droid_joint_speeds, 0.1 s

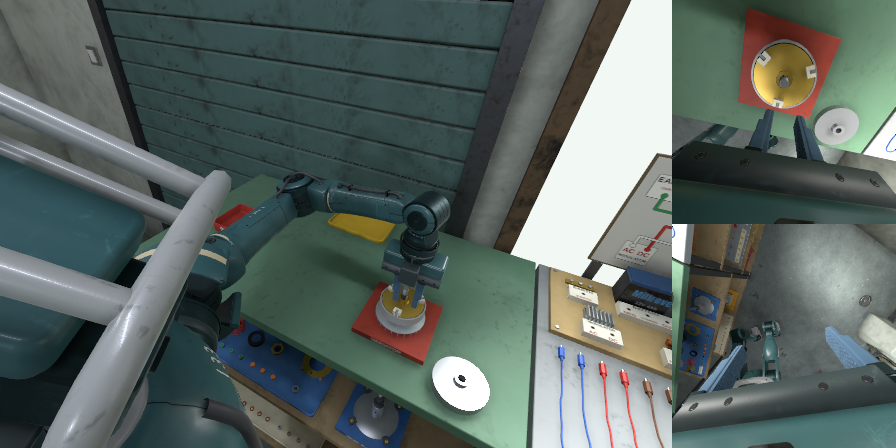R joints -15 133 38 94 -46 101 -151, 384 -317 322, 0 0 -100, 0 -100 0, 110. L joints 93 54 -77 104 96 -104 104, 445 257 134, 0 0 -100, 80 -61 0, 29. Torso joints 333. Base. Camera 202 -155 633, 17 80 -58, 98 -18 4

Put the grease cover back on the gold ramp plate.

[0.01, 0.01, 0.00, 0.01, 0.01, 0.00, 0.01, 0.00, 0.04, -0.68, -0.03, -0.54, -0.08, 0.00, 0.65, 0.62, 0.000, 0.000, 0.000, 0.00]
